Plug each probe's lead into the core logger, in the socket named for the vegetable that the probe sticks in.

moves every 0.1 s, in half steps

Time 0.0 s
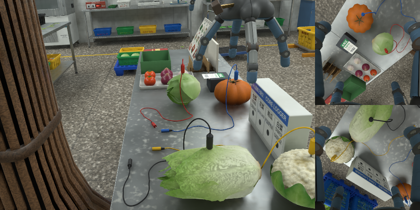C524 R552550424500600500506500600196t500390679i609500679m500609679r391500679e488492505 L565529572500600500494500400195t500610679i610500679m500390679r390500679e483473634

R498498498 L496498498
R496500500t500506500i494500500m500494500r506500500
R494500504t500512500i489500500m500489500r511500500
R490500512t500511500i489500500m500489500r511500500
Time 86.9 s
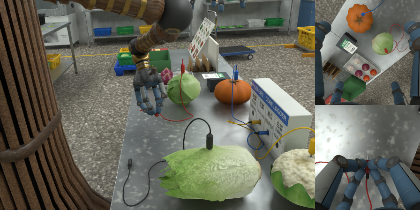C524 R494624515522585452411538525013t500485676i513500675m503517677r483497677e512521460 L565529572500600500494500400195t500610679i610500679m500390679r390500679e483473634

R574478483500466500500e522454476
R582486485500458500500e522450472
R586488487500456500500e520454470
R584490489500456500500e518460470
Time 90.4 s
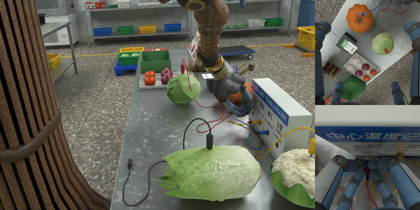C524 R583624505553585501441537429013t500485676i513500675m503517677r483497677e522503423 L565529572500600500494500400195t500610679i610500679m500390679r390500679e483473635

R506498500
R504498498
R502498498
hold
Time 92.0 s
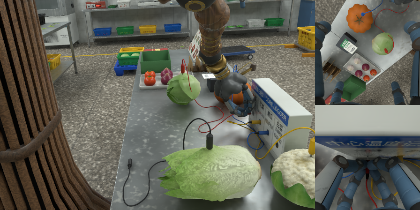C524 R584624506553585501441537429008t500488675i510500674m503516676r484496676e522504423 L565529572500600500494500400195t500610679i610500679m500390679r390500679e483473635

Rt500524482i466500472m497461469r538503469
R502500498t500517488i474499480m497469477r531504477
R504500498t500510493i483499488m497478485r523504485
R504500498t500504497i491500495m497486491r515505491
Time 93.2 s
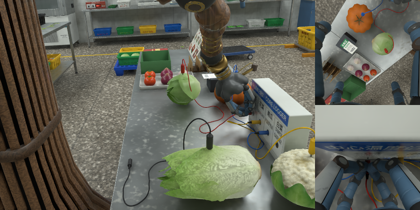C524 R585624506553585501441537429004t500491672i507502670m503515675r486496675e522504424 L565528572500600500494500400195t500610679i610500679m500390679r390500679e483473635

Rt500511493i482499488m496475482r525504482
Rt500505496i490500493m496482488r517505488
Rt500499500i498500499m496491494r509505494
Rt500494502i506501503m496499499r501505499
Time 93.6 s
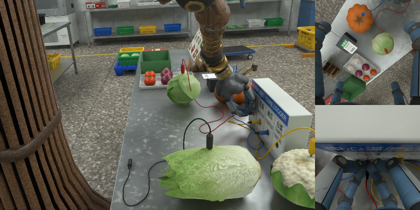C524 R585624506553585501441537429008t500489673i508502671m502516675r486497675e522504424 L565529572500600500494500400195t500610679i610500679m500390679r390500679e483473635

Rt500491504i511501506m496505502r495505502
Rt500492504r496504502
R496498498500500498500t500494503i508500504m497504502r496503502
R496496498500500494500t500493502i509499502m498507502r492502502
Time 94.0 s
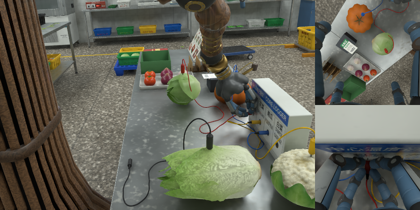C524 R585624506554584501441538429021t500479677i518503677m500520677r482499677e522504424 L565529572500600500494500400195t500610679i610500679m500390679r390500679e483473635

R496496498500500484500t500491501i512498502m498510502r489502502
R496498498500500470500t500491501i512498502m499509502r490501502
R494502498499500458500t500492502i510497503
R490506498501500448500i508497503
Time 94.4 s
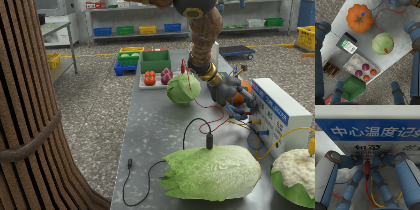C524 R585624505573569500452551429037t500473677i528502678m499529679r471500679e521508424 L565528572500600500494500400195t500610679i610500679m500390679r390500679e483473635

R488512498501500444500t500494503i506497502e480584520
R488518500501500446500t500496502i502498501m501499500r501500500e468612512
R486518500501500456500t500504500i494500499m501495500r505500500e464610505
R486514498500500468500t500507499e466588500
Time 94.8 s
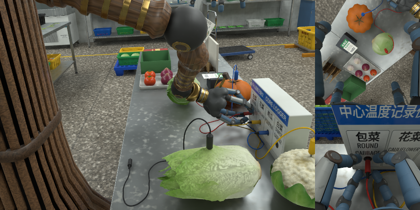C524 R583626506592540501472565429037t500471679i529499679m500527679r473500679e515528426 L566529572500600500494500400195t500610679i610500679m500390679r390500679e483473634

R492508498500500480500t500507499i493501499m500495500r505500500e476556500
R498502498t500505500i495500500m500494500r505500500
Rt500505500i495500500m500495500r505500500
Rt500505500i495500500m500494500r506500500
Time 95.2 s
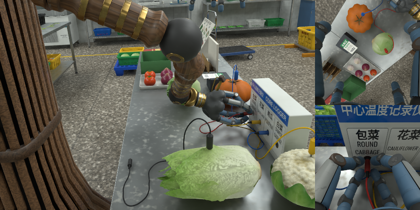C524 R583627505594534501476567429023t500478679i522500679m500521679r479500679e513534426 L565528572500600500494500400195t500610679i610500679m500390679r390500679e483473634

Rt500505500i495500500m500494500r506500500
Rt500505500i495500500m500494500r506500500
Rt500505500i494500500m500494499r506500499
Rt500505500i494500500m500498499r502500499
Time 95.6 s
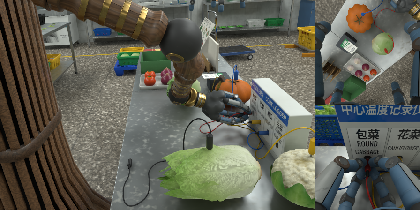C524 R583627505594534501476567429012t500484679i517500680m500516680r484500680e513535426 L565529572500600500494500400195t500610679i610500679m500390679r390500679e483473634

Rt500503500i494500500
Rt500509496i487500493m500486493r514500493
Rt500519488i472500481m500469481r531500481
Rt500524483i465500473m500463474r537500474
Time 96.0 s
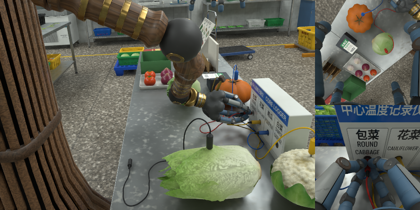C524 R583627505594534501476567429008t500487679i514500679m500514679r486500679e513534426 L565529572500600500494500400195t500610679i610500679m500390679r390500679e483473634

Ri466500475
R498500498t500525483i464500472m500462472r537500472
R500500498t500528480i460500467m500458467r542500467
R504500498t500531477i456500462m500454462r545500462
R510500498t500531476m500454461r546500461
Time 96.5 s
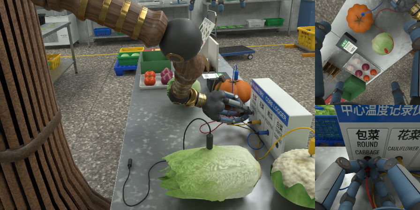C524 R584627505594534501476567429007t500487678i514500679m500514679r487500679e512535426 L565528572500600500494500400195t500610679i610500679m500390679r390500679e483473634

R516500498i456500462
R522500498
R528500498
R526500498
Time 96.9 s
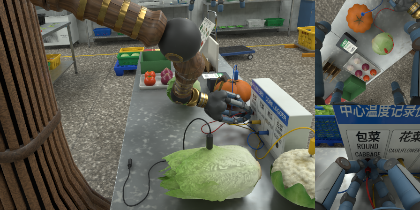C524 R585627506594534501476567429007t500488677i513501678m500514679r487500679e512535427 L565528572500600500494500400195t500610679i610500679m500390679r390500679e483473634

R530498498
hold
hold
R522500496
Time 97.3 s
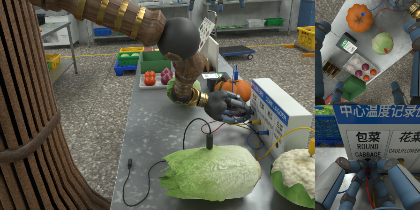C524 R585627506594535501476566429007t500488677i513501678m500514679r487501679e512535427 L565528572500600500494500400195t500610679i610500679m500390679r390500679e483473634

R510498496
R502498496
R498498498
R496498498
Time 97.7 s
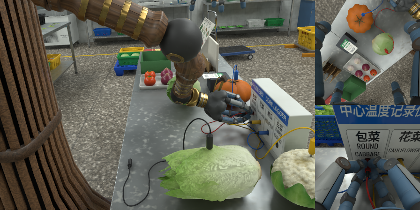C524 R585627506594534501476567429007t500488678i513501678m500514679r487500679e513535426 L566529572500600500494500400195t500610679i610500679m500390679r390500679e483473634

Rt500530477m500454461
Rt500524482i464499470m500461469r538500469
R500498498t500505493i487500488m500486487r514500487
Rt500486500i512500498m500511498r488500498
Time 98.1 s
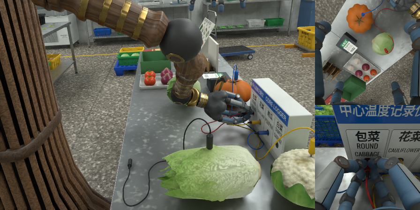C524 R585627505594534501476567429009t500485676i514500677m500514677r486499677e513535426 L565529572500600500494500400195t500610679i610500679m500390679r390500679e483473635

R498498500t500482502i518500501m500518501r481501501
R492498500t500481503i520500503m500521503r480501503
Rt500491502i512500503m500513503r488500503
R494498496t500498500i504500501m500504501r497500501
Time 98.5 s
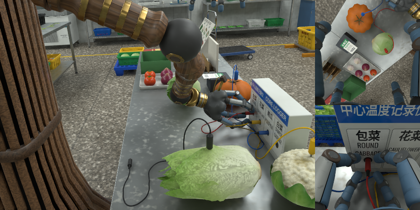C524 R585627506594534501476567429047t500467679i533500679m500533679r467500679e512535426 L565528572500600500494500400195t500610679i610500679m500390679r390500679e483473635

R494498498t500501500i499500500m500499500
R494498498
R492498498t500501500
hold
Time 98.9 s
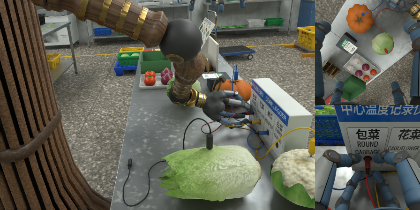C524 R583627506594534501476567429045t500468679i532500679m500532679r468500679e512535426 L565529572500600500494500400195t500610679i610500679m500390679r390500679e483473634

hold
R490488496
R478476494500500502500
R464460483500502504500
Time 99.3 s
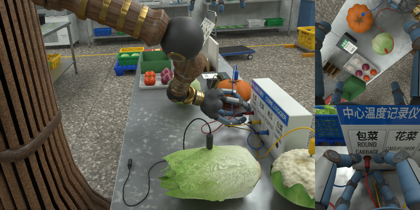C524 R580624505593536501475566429044t500468679i532500679m500532679r468500679e513533424 L565529572500600500494500400195t500610679i610500679m500390679r390500679e483473634

R452446469500506508500
R441442447500520512500
R437442427502536516500t500503500i498500500m500497500r503500500
R437450417504548518500t500505500i496500500m500495500r506500500e496502466
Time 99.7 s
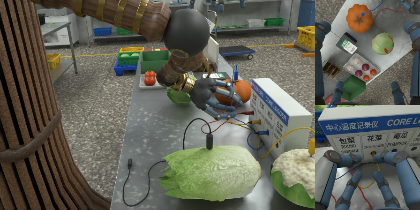C524 R567612491588545485456564437041t500470679i531500679m500531679r469500679e515528413 L565528572500600500494500400195t500610679i610500679m500390679r390500679e483473634

R437458415504554518500t500505500i496500500m500495500
R437466417504556518500t500504500i495500500m500495500r505500500
R437472421506556516500t500503499i496500499m500495498r505500498
R445480435506550512500t500510495i485500493m500485492r516500492e492516492
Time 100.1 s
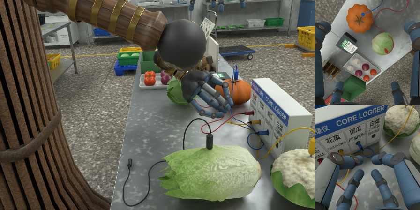C524 R553606473569558456428559463029t500475678i525500678m500524678r476500678e512533406 L565529572500600500494500400195t500610679i610500679m500390679r390500679e483473635

R455484449504542508500t500502499i498500499m500497499r503500499e520458516
R459484457504538506500t500506497i492500496m500492496r509500496e534424528
R451482451506544508500t500508496i488500494m500488494r512500494e530422522
R435484443508552510500t500496502i505500503m500506503r493500503e522432508
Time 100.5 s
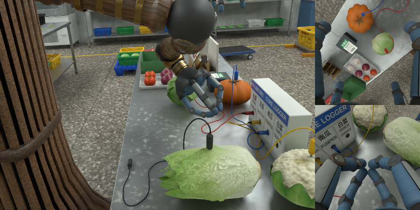C524 R543603462550563441418556490008t500485674i513500672m500512672r489500672e517520408 L566529572500600500494500400195t500610679i610500679m500390679r390500679e483473634

R427482439510558510500e514446494
R423484439512562508500e508456480
R421486445512564506500t500497502e506456476
R421486451510564506500e506448476
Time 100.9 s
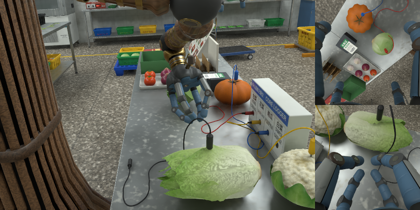C524 R525600450518571432420551531029t500475679i524500678m500524678r476500678e519509403 L565528572500600500494500400195t500610679i610500679m500390679r390500679e483473634

R421488457510564506500e504444472
R419490463512564504500e502438472
R422492469510564500500e497444462
R424492473510566500500e487476446
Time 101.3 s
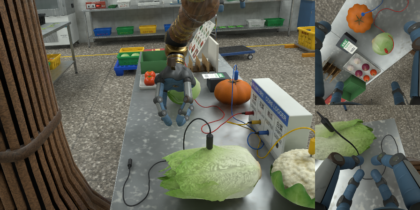C524 R507598442487576436443547568030t500475679i524500678m500524678r476500679e519496396 L565528572500600500494500400195t500610679i610500679m500390679r390500679e483473635

R426494479510566500500e477506426
R428496483508566498500e471518418
R430498487508566498500e465522416
R434500493506566498500e461524417
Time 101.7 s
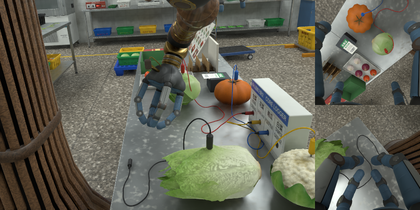C524 R490598440462580454483543589030t500475679i524500678m500524678r476500679e513498379 L565528572500600500494500400195t500610679i610500679m500390679r390500679e483473635

R442500497506566498500e457520419
R446500499504566498500e447532413
R450502501504566496500e437546413
R456504503504566496500e433538415
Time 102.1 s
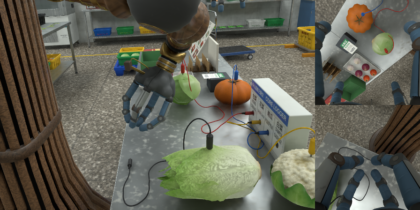C524 R479598441448583479529540587030t500475679i524500678m500524678r476500679e501505361 L565529572500600500494500400195t500610679i610500679m500390679r390500679e483473635

R462506503502564498500
R466506502502564498500
R472508500502564498500
R478508500500564498500e421520431
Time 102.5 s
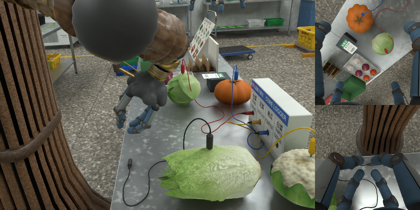C524 R472600443446584506568539562030t500475679i524500678m500524678r476500679e486510344 L565529572500600500494500400195t500610679i610500679m500390679r390500679e483473635

R482510498500564498500e417516435
R486510496502564498500e409514437
R490512492502564500500
R494516488500564500500
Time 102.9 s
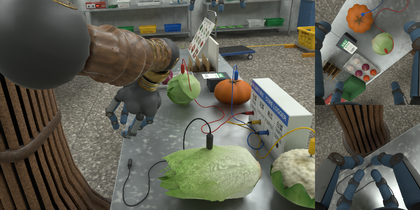C524 R470602443456584531590538523030t500475679i524500678m500524678r476500679e466513330 L565528572500600500494500400195t500610679i610500679m500390679r390500679e483473635

R496518486500564500500
R498520482502564498500
R498524476502564498500
R498528474500564500500
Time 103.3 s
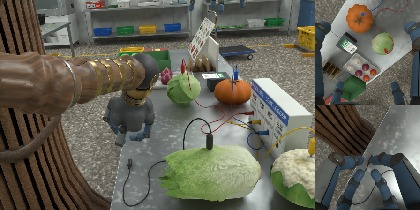C524 R471608439476584548590538477030t500475679i524500678m500524678r476500679e439518320 L565528572500600500494500400195t500610679i610500679m500390679r390500679e483473635

R498532472500560500500e384522484
R496536470500556498500
R494542474498546498500e410518497
R490548480498532498500e444514503
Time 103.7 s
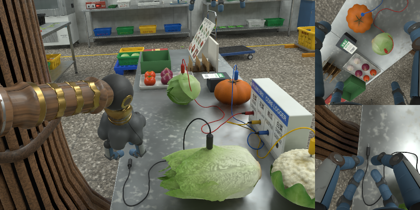C524 R471616434497584553574538445030t500475679i524500678m500524678r476500679e414523318 L565528572500600500494500400195t500610679i610500679m500390679r390500679e483473634

R492544490498518500500e470520506
R494532500
R494518504
hold
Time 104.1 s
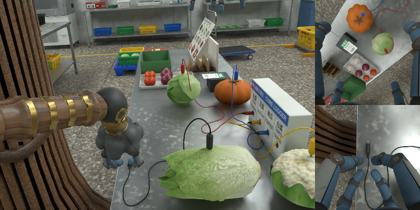C524 R470623433499585553571538441030t500475679i524500678m500524678r476500679e410527319 L566529572500600500494500400195t500610679i610500679m500390679r390500679e483473634

hold
R498500502t500501500
R500508516t500502499i499500499m500499499r502500499
R501518536t500505498i494500498m500494498r506500498
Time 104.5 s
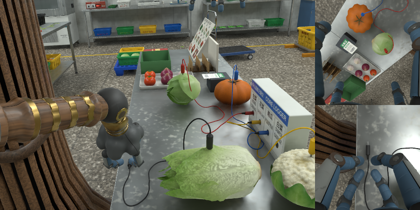C524 R470624436499585553571538441028t500477679i524500678m500524678r476500678e411529320 L565528572500600500494500400195t500610679i610500679m500390679r390500679e483473634

R499528554t500501500i499500500m499500500r501500500
R499532562500500498500t500503499i497500499m500497499r503500499
R499536550t500499501i502500502m500501502r498500502
R496538530t500501500i499500500m500499500r502500500
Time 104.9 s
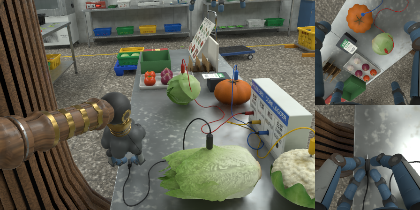C524 R470632447500585553572537441024t500479678i522500678m500522678r478500678e415542326 L565529572500600500494500400195t500610679i610500679m500390679r390500679e483473634

R498532512t500498501i501500501m500501501r498500501
R498522502
R498516498
R498512500
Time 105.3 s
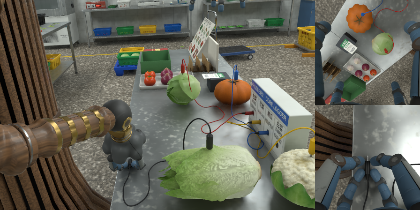C524 R470637448500585553572537441025t500477679i522500678m501521678r478499678e415545328 L565528572500600500494500400195t500610679i610500679m500390679r390500679e483473634

hold
Rm499502501
Rm498503502r497502502
Rt500503500i498500500
R498504500t500505500i496500500m499503501
R498506498t500505500r497501501
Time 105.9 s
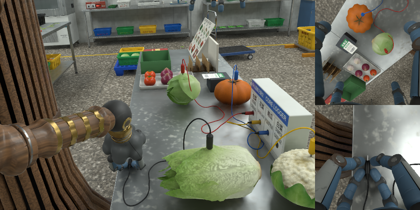C524 R470637448500585553572537441021t500480679i521500679m501520678r480499677e415545328 L565528572500600500494500400195t500610679i610500679m500390679r390500679e483473634

Rt500501500i499500500m499501501r499501501
Rt500502498i496500497m498497499r503502499
R500504498t500503498i495500497m498495499r504502499
Rt500504498i495500497m498495498r505502498
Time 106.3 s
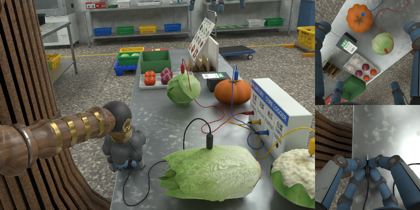C524 R470637448500585553572537441015t500483677i516500677m502518677r482498677e415545328 L565528572500600500494500400195t500610679i610500679m500390679r390500679e483473634

hold
hold
Ri499500500r503503499
hold
Rm497497499
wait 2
R498500500
R498494500
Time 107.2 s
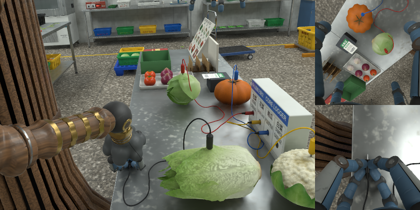C524 R470637448500585553572537441012t500486676i513500675m503517677r483497677e415545328 L565528572500600500494500400195t500610679i610500679m500390679r390500679e483473634

R498486500
R498480500
R498474500
R498468500
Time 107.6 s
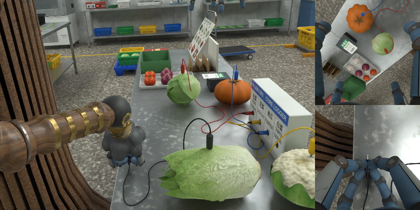C524 R470633448500585553572537441012t500486676i513500675m503518677r482497677e415544327 L565528572500600500494500400195t500610679i610500679m500390679r390500679e483473634

R498466500
R498470500
R498476500
R498486500
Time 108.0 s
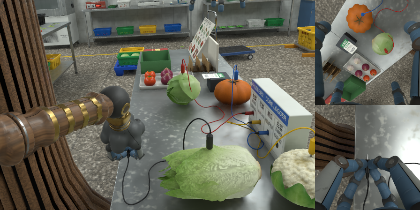C524 R470627448500585553572537441012t500486676i513500675m503518677r482497677e415541326 L565528572500600500494500400195t500610679i610500679m500390679r390500679e483473634

hold
hold
hold
hold
R498500500
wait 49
R502486502500502500500
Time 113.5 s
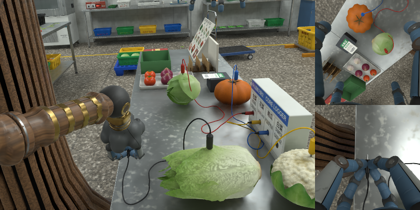C524 R470627448500585553572537441012t500486676i513500675m503518677r482497677e415541326 L565528572500600500494500400195t500610679i610500679m500390679r390500679e483473634

R508472502500506500500
R522454502500516500500
R536440505500526500500
R554436505500536500500
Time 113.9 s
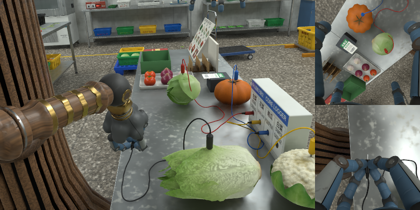C524 R476617448506585553564537433012t500486676i513500675m502518677r482497677e413543326 L565528572500600500494500400195t500610679i610500679m500390679r390500679e483473634

R568442505500544500500
R574452505500548500500
R578462503500550498500
R580470501500552498500
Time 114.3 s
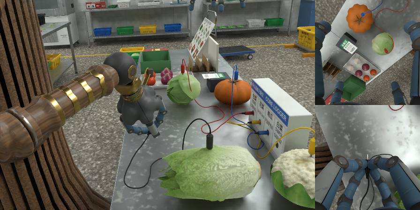C524 R493606449523585548537538415012t500486676i513500675m502518677r482497677e412554334 L565528572500600500494500400195t500610679i610500679m500390679r390500679e483473634

R580476501498552498500e523572560
R582484499498550498500e533570564
R584490497500550498500e535570572
R584496495500552498500e537568577
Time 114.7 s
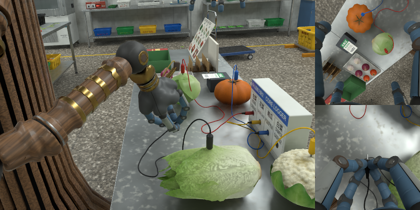C524 R512603448539585535502538407012t500486676i513500675m502518677r482497677e417570348 L565529572500600500494500400195t500610679i610500679m500390679r390500679e483473634

R586500495498550498500
R588506493498550498500
R590512493498550498500e547554591
R594520495498546498500e551546591
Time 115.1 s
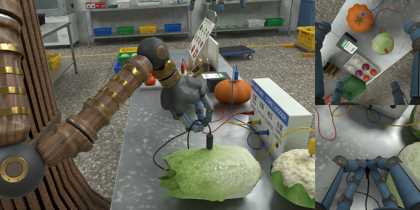C524 R532604446549585518467537413012t500486676i513500675m502518677r482497677e427582366 L565528572500600500494500400195t500610679i610500679m500390679r390500679e483473634

R596528495498544498500e553538589
R590534497498536498500e553524573
R584534499498528496500e543520571
R584538501498520496500e539516569
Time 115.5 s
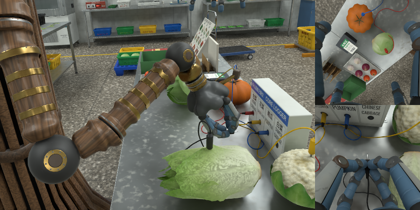C524 R553610444551586504444537425012t500486676i513500675m502518677r482497677e438589384 L566529572500600500494500400195t500610679i610500679m500390679r390500679e483473634

R586544503500514496500e553500539
R586544505e558490521
R578538503498502496500e546494529
R564532505e533498538
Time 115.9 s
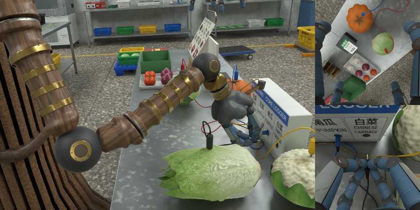C524 R572620445552586499439536430012t500486676i513500675m502518677r482497677e450588391 L566529572500600500494500400195t500610679i610500679m500390679r390500679e483473634

R550524503e524500534
R536516501e518500526
R522510502e512500518
R512504500e506500512
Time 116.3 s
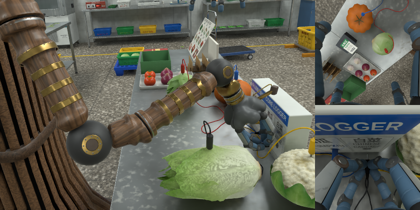C524 R580624445552585499439536429012t500486676i513500675m502518677r482497677e454588397 L565529572500600500494500400195t500610679i610500679m500390679r390500679e483473635

R504500500
hold
hold
hold
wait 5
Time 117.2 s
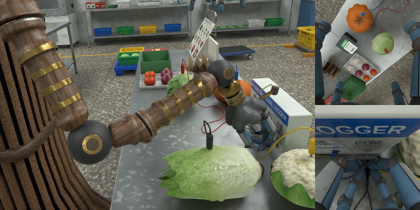C524 R581624446553585499440537429012t500486676i513500675m502518677r482497677e454588398 L565529572500600500494500400195t500610679i610500679m500390679r390500679e483473634

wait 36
R504498498502498500500
R508498496502496500500e506498506
R508498496e504502512
R506500500e506502512
